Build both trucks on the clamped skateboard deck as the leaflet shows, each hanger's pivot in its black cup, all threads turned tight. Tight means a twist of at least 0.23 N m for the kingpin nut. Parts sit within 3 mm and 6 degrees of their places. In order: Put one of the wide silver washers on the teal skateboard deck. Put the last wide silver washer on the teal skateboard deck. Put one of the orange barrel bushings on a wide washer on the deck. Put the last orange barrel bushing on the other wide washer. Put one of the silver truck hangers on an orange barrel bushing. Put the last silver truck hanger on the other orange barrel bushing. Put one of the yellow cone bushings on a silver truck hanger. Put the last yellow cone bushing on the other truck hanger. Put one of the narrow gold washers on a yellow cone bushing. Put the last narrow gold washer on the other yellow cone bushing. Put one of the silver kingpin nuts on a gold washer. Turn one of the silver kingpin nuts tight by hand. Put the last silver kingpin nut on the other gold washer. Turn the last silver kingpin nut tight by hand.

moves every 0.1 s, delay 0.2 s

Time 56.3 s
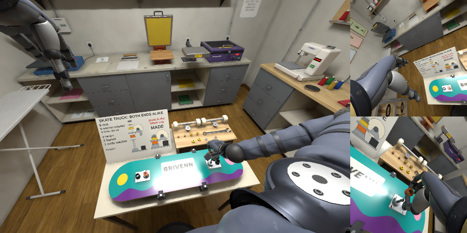C545 R551658336500600501482499598010t518529607i518563608m507545563r490542556l478542551e618560303 L441532317500600500546500411096t515512623i521394624m504394625r487393622l472396602e392507246

hold
hold
hold
hold
hold
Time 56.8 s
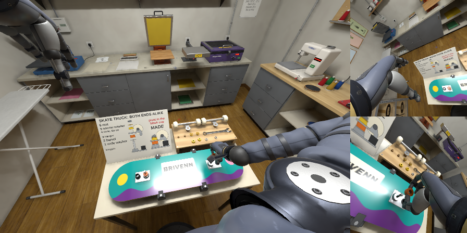C545 R552658334500600500482500598010t518529607i518563608m507545562r490542556l478542551e619559301 L441532317500600500546500411096t515512623i521394624m504394625r487393622l472396602e392507246

R500508500
R500517500
R500517500
R500512500
R500508499
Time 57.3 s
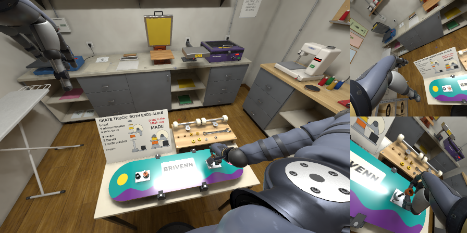C545 R552663334500600500482500598010t518529607i518563608m507545562r490542556l478542551e617562305 L441532317500600500546500411096t515512623i521394624m504394625r487393622l472396602e392507246

R500506499
R500505500
R500506500
R500509500
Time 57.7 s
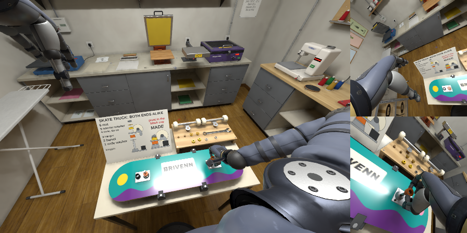C545 R552666334500600500482500598010t518529607i518563608m507545562r490542556l478542551e616563307 L441532317500600500546500411096t515512623i521394624m504394625r487393622l472396602e392507246

R500512500
R500516500
R500519500
R500516499
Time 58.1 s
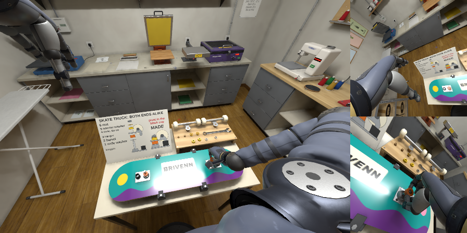C545 R552672334500600500482500598010t518529606i518563608m507545562r490542556l478542551e613566310 L441532317500600500546500411096t515512623i521394624m504394625r487393622l472396602e392507246

R500511499
hold
R499501500
hold
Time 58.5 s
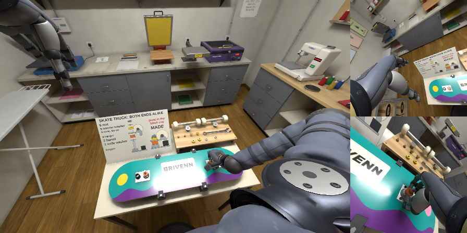C545 R552677334500600500482500598010t518529606i518563608m507545562r490542556l478542551e611569312 L441532317500600500546500411096t515512623i521394624m504394625r487393622l472396602e392507246

hold
Rt500501499i501496498
R500499500t500500499i500499500
Rt500498500i500502500
R499497500t500497500i500503500
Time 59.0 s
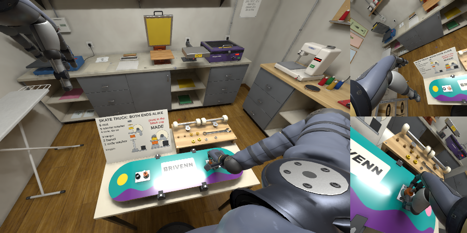C545 R552677334500600500482500598010t518529606i518563608m507545562r490542556l478542551e611569312 L441532317500600500546500411096t515512623i521394624m504394625r487393622l472396602e392507246

R499490500t499496501i499504500
R500481500t499493501i499507500m500500502r500499502l500499501
R500472500t499495500m500497505r500497503l501497503
R500467499i500504499m500499509r500499506l501498505
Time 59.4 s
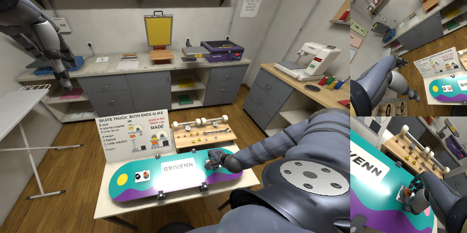C545 R552672334500600500482500598018t517524607i517569608m507545563r490542557l478541551e613566310 L441532317500600500546500411096t515512623i521394624m504394625r487393622l472396602e392507246

R500470499i500501499m500499507r500500504
R500478500m500501506r500499503l500500502
R500488501r500500502l500500502
Rr500500502
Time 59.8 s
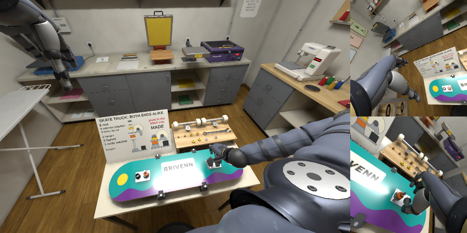C545 R552660334500600500482500598021t517521607i517572607m507543572r490540562l479539556e619560303 L441532317500600500546500411096t515512623i521394624m504394625r487393622l472396602e392507246

Rr500500502l500500502
Rr500500502l500500502
hold
Rt500499504i500504506m499500505
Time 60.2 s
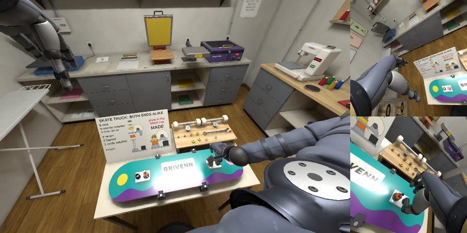C545 R552659334500600500482500598022t517521607i517572607m507543574r490540565l478539558e619560302 L441532317500600500546500411096t515512623i521394624m504394625r487393622l472396602e392507246

Rt501490513i501514515m499503522
Rt501478517i503525517m498525543
Rt500471511i506527509m500549543r500500501
Rt500477504i506515502m500557527
Rt497488499i504507498m502536507
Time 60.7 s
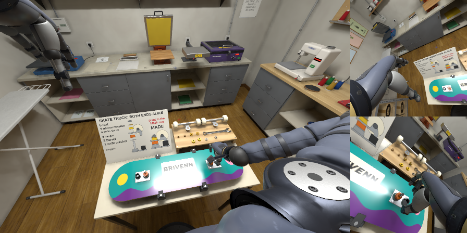C545 R552659334500600500482500598055t518505623i518594625m504556609r490540565l478539559e619560302 L441532317500600500546500411096t515512623i521394624m504394625r487393622l472396602e392507246

Rm501518500
hold
R500499500t499506501i501499500m500497500
R498493504t500515501i501491500m500488500
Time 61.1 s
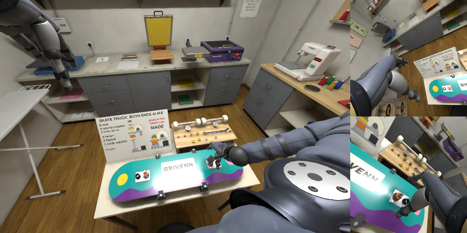C545 R552659334500600500482500598096t515488623i523602625m506605625r490540566l478539559e619560302 L441532317500600500546500411096t515512623i521394624m504394625r487393622l472396602e392507246

R495485511t500516501i500491499m500488500
R488489527t500513500m500488500
R481499544t500513500i500492499m500488500
R476504556t500514500i500487500m500488500e476510534
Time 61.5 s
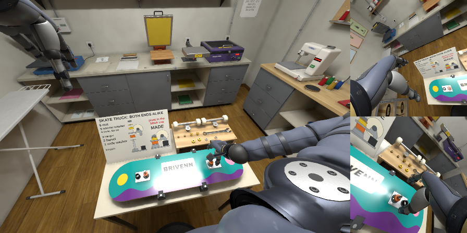C545 R551655338500600500482500598074t515504624i523592626m506593625r490540566l478539559e618560303 L441532317500600500546500411096t515512623i521394624m504394625r487393622l472396602e392507246

R475506561t500506500i500487500m500488500
R474505563t500503500i500489500m500495500
R475505560t500502500i500495500m500495500
R475504560i500497500m500497500e461506533
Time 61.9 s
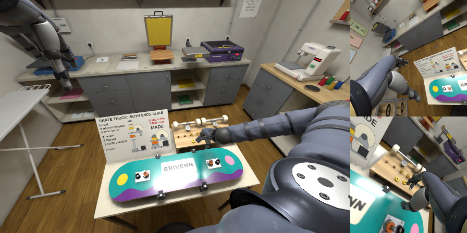C545 R540657362500600499482501598048t515516624i523579625m506578625r490540566l478539559e606564318 L441532317500600500546500411096t515512623i521394624m504394625r487393622l472396602e392507246

R475505560t500499500i500501500m501500500e457505532
R475505559t501504500i500497500m500498500r500500499e456506528
R477506554t500501500i500499500m500499500r499500500e457508523
R483504542t500503500m500498500e466507516
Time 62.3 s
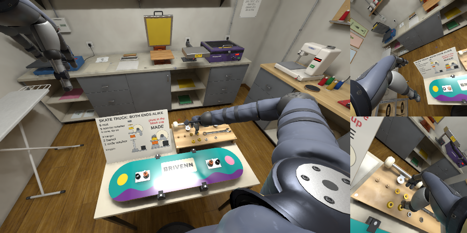C545 R529660389500600499482501598044t515517624i523575625m506576625r490540566l478539559e588567332 L441532317500600500546500411096t515512623i521394624m504394625r487393622l472396602e392507246

R489503528501501500500t500501500e475505510
R495502515l501500501
R498501507r501500500
hold
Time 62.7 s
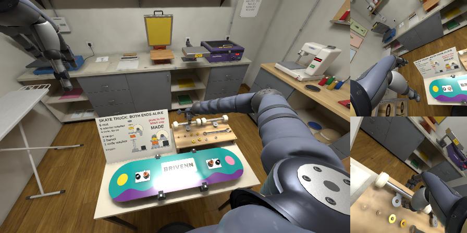C545 R522661406500600500482500598040t515519624i523574625m506574625r489540566l478539559e577569336 L441533317500600500546500411096t515512623i521394624m504394625r487393622l472396602e392507246

hold
hold
hold
hold
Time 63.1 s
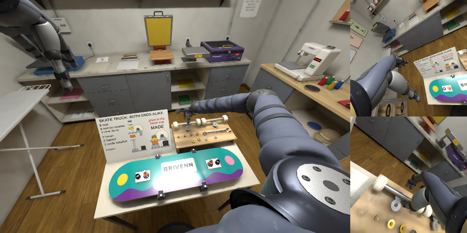C545 R521661407500600500482500598040t515520624i523574625m506574625r490540566l479539560e576569337 L441533317500600500546500411096t515512623i521394624m504394625r487393622l472396602e392507246

hold
hold
R500509500t500502500i500498500m500498500
R500519500t500505500i500496500m500495500
R500521500i500496500
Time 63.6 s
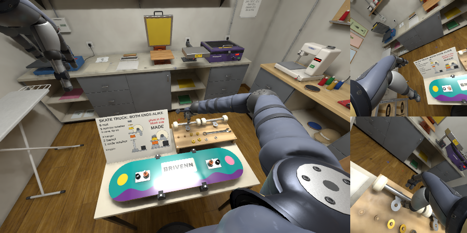C545 R522663407500600500483500598039t515520624i523574625m506574625r490540566l479539560e575570337 L441533317500600500546500411096t515512623i521394624m504394625r487393622l472396602e392507246

R500518500t500505500i500496500m500495500
R500512500t500504500i500496500m500495500
R500506499t500504500i500496500m500495500
R500502499t500504500i500496500m500495500
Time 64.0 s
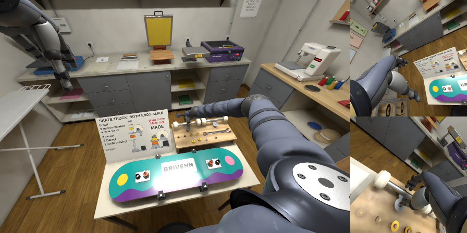C545 R522671407500600500483500598027t515526624i523568625m506567625r490540566l479539560e572575337 L441533317500600500546500411096t515512623i521394624m504394625r487393622l472396602e392507246

Rt500505500i500496500m500495500
Ri500496500m500495500
Rt500504500i500496500m500495500
Rt500505500i500495500m500495500
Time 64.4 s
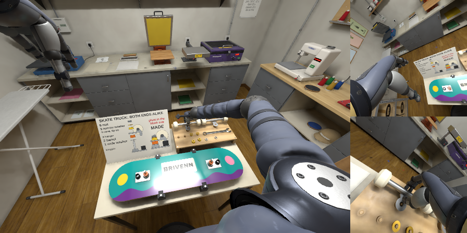C545 R522671407500600500483500598016t515531625i523563625m506561625r490540566l479539560e572575337 L441533317500600500546500411096t515512623i521394624m504394625r487393622l472396602e392507246

R500500500t500505500i500495500m500500499
Rt499500500i500495500m500501499
Rt500504499i500499500m500497499
Rt501511496i499496498m500492498r500500498l500500498
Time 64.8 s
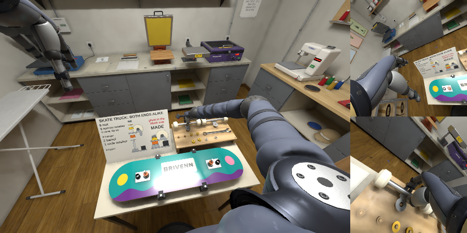C545 R522671407500600500483500598012t515533625i524559626m506560625r490540566l479539560e572575337 L441533317500600500546500411096t515512623i521394624m504394625r487393622l472396602e392507246

R500500500t502518494i499493497m499490497r500500497
R500496500t502519493i499492497m499491496l501500497
R500489499m499491496r500500497
R499477500500498500500t501518494r500500497l501500497
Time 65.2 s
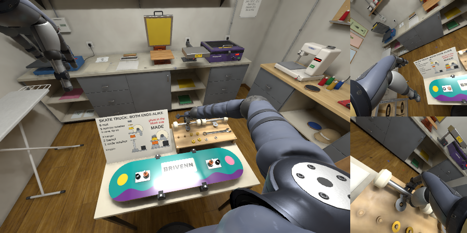C545 R522671407500600500483500598009t516534624i524558625m506558625r491540564l479539558e572575337 L441533317500600500546500411096t515512623i521394624m504394625r487393622l472396602e392507246

R499466498500495500500i498492497e514477500
R499455490500489500500r500500497l500500498e523470497
R498450478500483500500l500500498e532468491
R496460461500479501500r499500497l500500498e534475487
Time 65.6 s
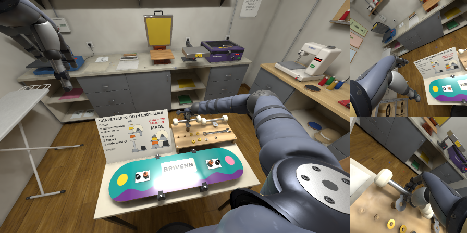C545 R521658405500600500474500597009t516534624i523559625m506558625r491540561l480539555e579566336 L441532317500600500546500411096t515512623i521394624m504394625r487393622l472396602e392507246

R493477447499477501500
R488491440499477500500r500501498l500501498
R480498440500477500500
R471501443500477500500
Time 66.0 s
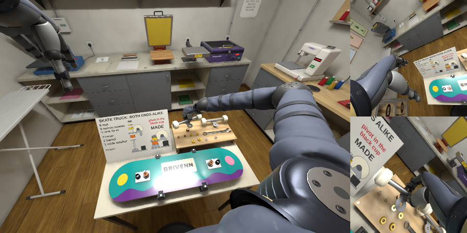C545 R518647385500600500444500583009t516534624i523559625m506558626r490540558l479540552e593559330 L441533317500600500546500411096t515512623i521394624m504394625r487393622l472396602e392507246

R464501447499477500500r499502499l500501499e492500505
R457501451499477500500e481499512
R454500455499478500500e475500515
R453500457499478500500e468501517
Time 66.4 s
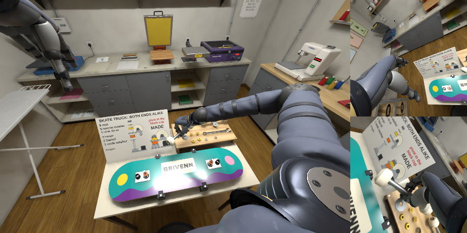C545 R503647361500600501419500559009t516534624i523559625m506558626r490542556l478541551e591559331 L441532317500600500546500411096t515512623i521394624m504394625r487393622l472396602e392507246

R453500458500477500500e463498518
R453499458500477501500
R452499458499478501500
R452500458499478500500
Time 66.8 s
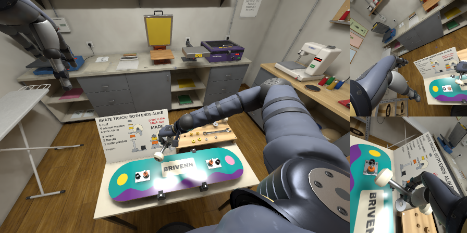C545 R483647343500600500404500528009t516534624i523559625m506558626r490542556l478541551e576558338 L441532317500600500546500411096t515512623i521394624m504394625r487393622l472396602e392507246

R453500458500478500500e444493511
R456499461500479500500e443489507
R460499464500482500500e446489503
R470499473500488501500e461494499
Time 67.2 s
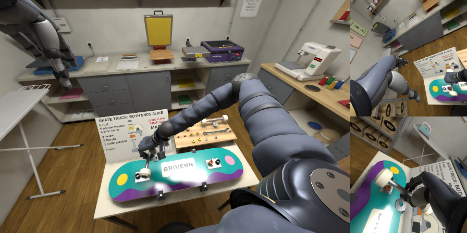C545 R462648325500600500400500495009t516534624i523559625m506558626r490542556l478541551e552556343 L441532317500600500546500411096t515512623i521394624m504394625r487393622l472396602e392507246

R481499483500493501500
R491499491
R496499495500499500500
hold
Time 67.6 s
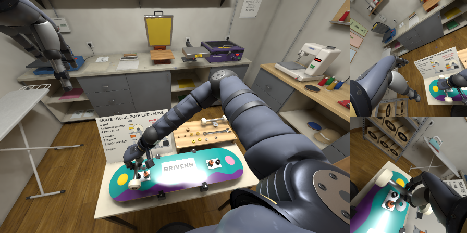C545 R453648316500600500402500483009t516534624i523559625m506558626r490542556l478541551e539555343 L441532317500600500546500411096t515512623i521394624m504394625r487393622l472396602e392507246

R500499500
Rt500517494m499490495r500501499l500501500
hold
hold
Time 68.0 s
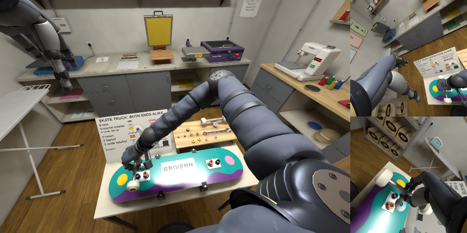C545 R452648316500600500402500482009t515534624i523559625m506558625r490542556l478541551e538555342 L441532317500600500546500411096t515512623i521394624m504394625r487393622l472396602e392507246

hold
R501512500500498501500
R500524499500496501500
R500525499500497501500
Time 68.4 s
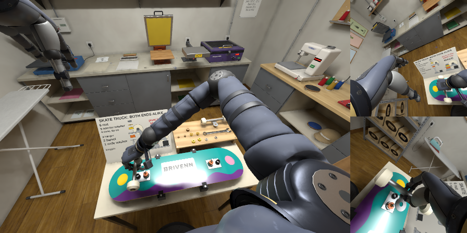C545 R452650316500600500402500481009t515534624i523559625m505558625r490543556l478542551e538556342 L441532317500600500546500411096t515512623i521394624m504394625r487393622l472396602e392507246

R499518500
R500512500
R501506500
R501504499
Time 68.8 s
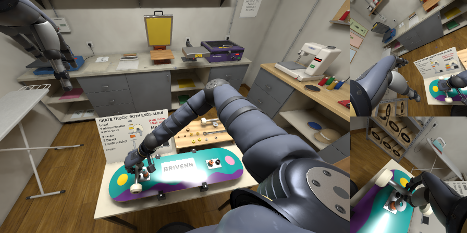C545 R452660316499600500402499479009t515534624i523559625m505558625r490543556l478542551e537563342 L441532317500600500546500411096t515512623i521394624m504394625r487393622l472396602e392507246

R500505499
R500509500
R500512500
R500513500
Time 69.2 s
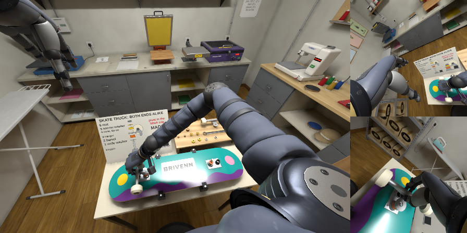C545 R452663316499600500402499479009t515534624i523559625m505558625r490543556l478542551e536566341 L441532317500600500546500411096t515512623i521394624m504394625r487393622l472396602e392507246

R500512499
hold
R500501499
hold
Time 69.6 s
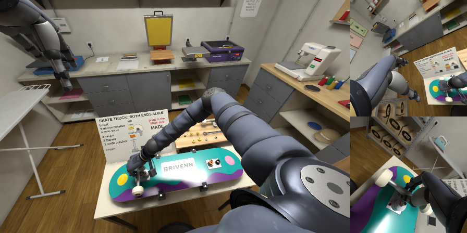C545 R452668316499600500402499479009t515534624i523558625m505558625r490543556l478542551e536570341 L441532317500600500546500411096t515512623i521394624m504394625r487393622l472396602e392507246

hold
R499500500t500513496i499494498m500492497
R498497500t500504499i500498499m500497499
R498487499t500499500i500501500m500501500
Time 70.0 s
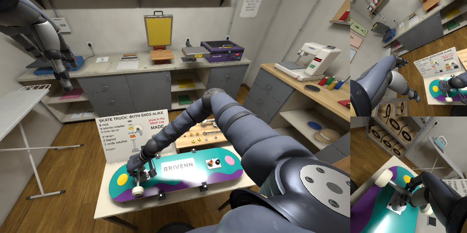C545 R452668316499600500402499479009t515534624i523558625m505558625r490543556l478542551e535570341 L441532317500600500546500411096t515512623i521394624m504394625r487393622l472396602e392507246

R501477501t500498500i500502500m500502500
R515476513500505500500t500498499i500504500m500503499
R532482525500512499500t500495500i500507500m500507500r500499502l500499501
R545490535500516500500t500487500i500514500m500514500r500499504l500498504e556497501
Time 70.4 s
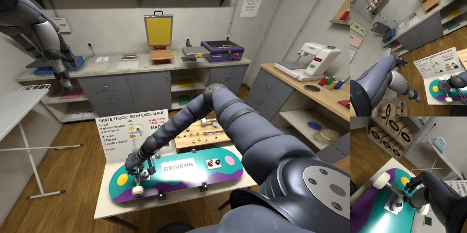C545 R454660318499600500402499482014t515532624i523561625m506560625r490543556l478542551e540565342 L441532317500600500546500411096t515512623i521394624m504394625r487393622l472396602e393507246

R551496540500518500500t500489500i500511500r500498507l501498506
R552499542499519500500l500499504
R551499542499519500500m501503500r500500502l500500502
R550498542500519499500r500500502l500500502
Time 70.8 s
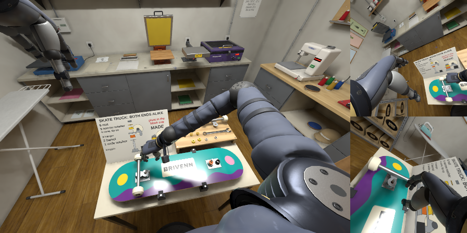C545 R475657335499600500400499508039t515520624i523573625m506573625r490541562l478540556e565565340 L441532317500600500546500411096t515512623i521394624m504394625r487393622l472396602e392507246

R550498541500520499500r500500502
R551499541500520500500
R552499542500519500500r500500502l501500501e533493484
R552499542500519499500e526491486
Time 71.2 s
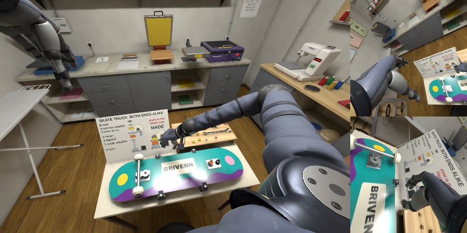C545 R497657354499600500407499537040t515519624i523574625m507574625r490541564l478540558e586563334 L441532317500600500546500411096t515512623i521394624m504394625r487393622l472396602e392507246

R551498542500519499500e523494486
R551498542500520500500l500499501e520494487
R550498542501520500500e518498487
R551498542500519499500e514502489
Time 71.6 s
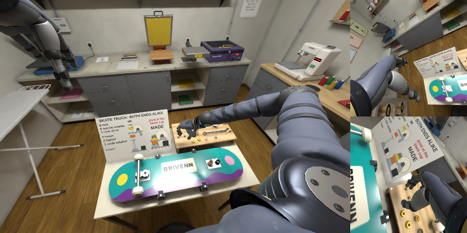C545 R520656372499600500422499563040t515519624i523574625m507574625r490541566l479540559e596560327 L441532317500600500546500411096t515512623i521394624m504394625r487393622l472396602e392507246

R552499542500519499500e510502492
R551498542500519500500e506500495
R551498542500519500500e504502496
R551498542501519499500
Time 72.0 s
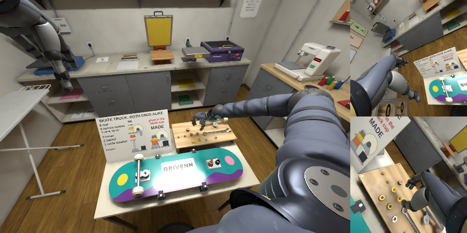C545 R542655390499600500444500583040t515519624i523574625m507574625r490541566l478539559e601560324 L441533317500600500546500411096t515512623i521394624m504394625r487393622l472396602e392507246

R551500541500520499500
R548503540500519500500
R543507536501516499500
R529512525501511499500
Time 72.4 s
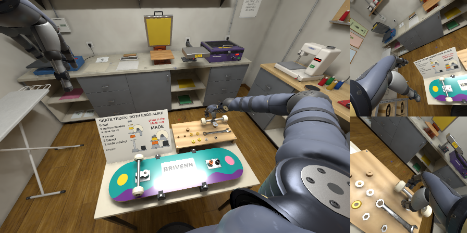C545 R565656408499600499470500595040t515519624i523574625m507574625r490541566l478539559e599563325 L441533317500600500546500411096t515512623i521394624m504394625r487393622l472396602e392507246

R515515514501506500500
R507512507501503500500
R503506503500502499500
hold
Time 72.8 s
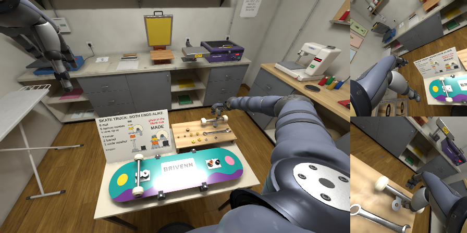C545 R574661416499600500482500598040t515519624i523574625m507574625r490541566l478539559e594569327 L441533317500600500546500411096t515512623i521394624m504394625r487393622l472396602e392507246

hold
hold
hold
hold
R500509500t500505500i500496500m500495500
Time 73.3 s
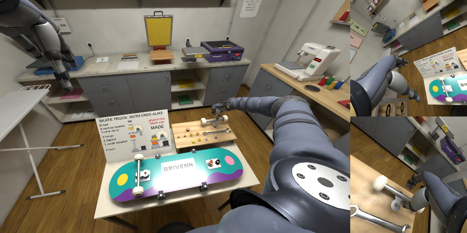C545 R574662416500600500483500598040t515519624i523574625m507574625r490541566l478539559e593569328 L441533317500600500546500411096t515512623i521394624m504394625r487393622l472396602e392507246

R500519500
R500522500t500505500i500496500m500495500
R500518500t500504500i500496500m500495500
R500512500t500504500i500496500m500495500
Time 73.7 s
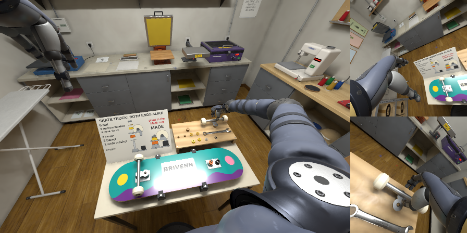C545 R574668416500600500482500598031t515524624i523570625m507570625r490541566l478539559e590574329 L441533317500600500546500411096t515512623i521394624m504394625r487393622l472396602e392507246

R500506500t500504500i500496500m500495500
R500502500t500504500i500496500m500495500
Rt500504500i500496500m500495500
Rt500504500i500496500m500495500
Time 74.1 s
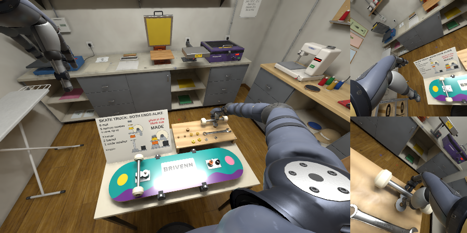C545 R574672416500600500482500598021t515528624i523565625m507563625r490541566l478539559e589578328 L441533317500600500546500411096t515512623i521394624m504394625r487393622l472396602e392507246

Rt500504500i500496500m500495500
Rt500504500i500496500m500494500
Rt500502500i500496500m500500499
Rt500499500i500496500
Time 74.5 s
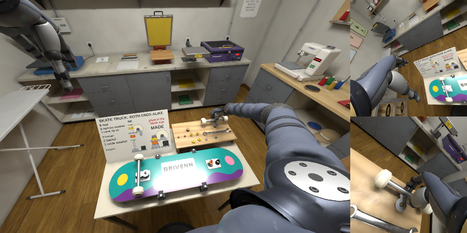C545 R574672416500600500482500598012t515532625i523560625m507559626r490541566l478539559e589578328 L441533317500600500546500411096t515512623i521394624m504394625r487393622l472396602e392507246

Rt500502500i500499500m500498499
Rt501508498i500498499m499493499l501500499
R500499499t501515495i499495497m499491497r500500497l501500497
R500495499t502519494i499492497m499490496
R500488500r500500497l501500497
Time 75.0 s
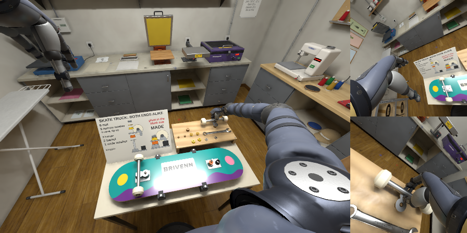C545 R574672416500600500482500598011t515533625i524558625m506558626r490541566l479539559e589577328 L441533317500600500546500411096t515512623i521394624m504394625r487393622l472396602e392507246

R499475498501503500500t501517494r500500497l501501497e510473502
R498468493500507500500i498492497
R498473486499510500500m499490495r500500497l500500498
R497485481499512500500r500501497l500500498
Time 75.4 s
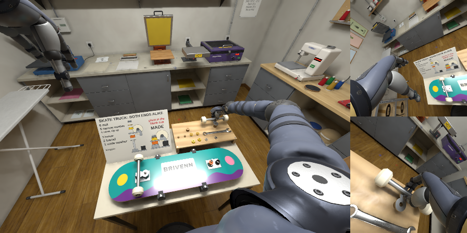C545 R573665415500600500485500599009t515534624i524558625m506558626r490540561l479540555e592567328 L441533317500600500546500411096t515512623i521394624m504394625r487393622l472396602e392507245

R496491480500512500500
R496492481501512500500e518499486
R497492482500512501500r500501498l500501499e516501487
R495492471500517500500e517500485
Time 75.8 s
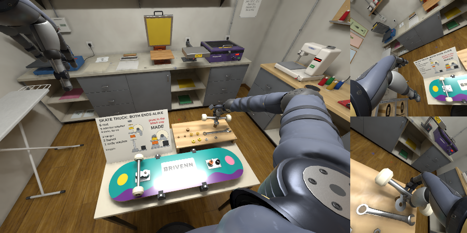C545 R572658408500600500502500600009t515534624i523558625m505557626r490541558l479540553e600562324 L441532317500600500546500411096t515512623i521394624m504394625r487393622l472396602e392507246

R491491455500525500500e516498486
R490490445500530500500r499501499l500501499
R489490442500532500500
R489492442499532500500
